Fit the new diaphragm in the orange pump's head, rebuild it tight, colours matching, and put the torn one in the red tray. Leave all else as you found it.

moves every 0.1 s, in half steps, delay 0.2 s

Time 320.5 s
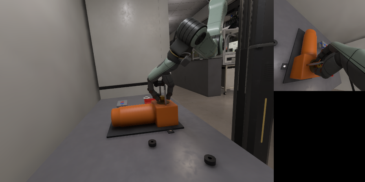C511 R527531380512594532406501533022t520534648i530576650m508576650r487549579e607484423

R505500503500420500500t500522493m500488495r500500497
R504500505500422500500i498488496r500500497
R504500505499426502500i498489497m500488495r500500497
R504500505497430501500t499522492r500501497
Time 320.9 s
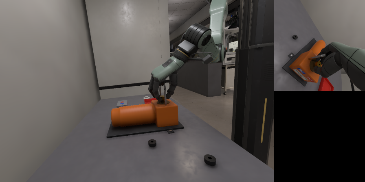C511 R527531380492594534404501474019t521537648i531575649m508575649r487549575e617493438

R502500504498446499500t500513496i499494498m499493497r500500499
R501500503500474500500t500501500i500499500m500499500r500500502
R499500502499506502500t500499500i500500499m500501500
R497500498500538500500i500500499
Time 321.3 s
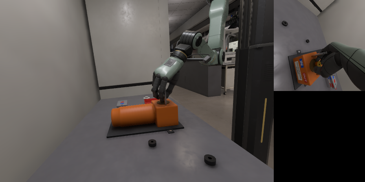C511 R527531381478594527424501435020t522537648i531576649m508575649r487549572e622495445

R497500498500560500500t499500500i500501500
R495500497500570500500
R494500499500574500500
R494500499500578500500i500499500
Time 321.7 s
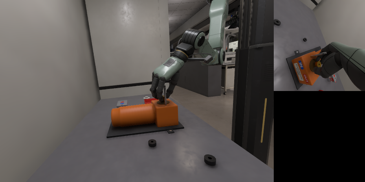C511 R527531381487594532408500462023t521535648i531578649m508577650r487549574e617493438

R494500499500580500500
R494498499500580500500t501501499
R494498499503578499500t499501500i500500501r500499505
R496498500503552499500t499502500i500501500
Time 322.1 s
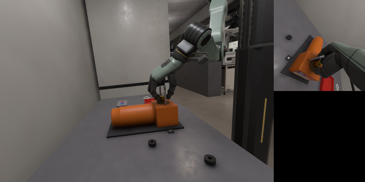C511 R527531381507594533402500521024t521534649i531577649m508577650r487549574e607484423

Rt500511498i499496499m500495499r500500502
R502500501498474499500t502521494i498491497m499491497r500501497
R504500500498438499500t502525492i498489497m499489496r500500496
R506498501500422500500i499491497r500500497
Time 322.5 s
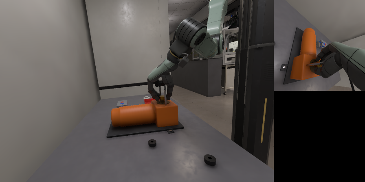C511 R526531380517594530412500547021t520536649i531576649m508576650r487548578e603481419

R506500501500418500500t501524492i499490497m500489495r500500497
R505500503500418500500t500523492i499489497r500500497
R505500503499420502500r500501497
R505500503499424502500r500501497
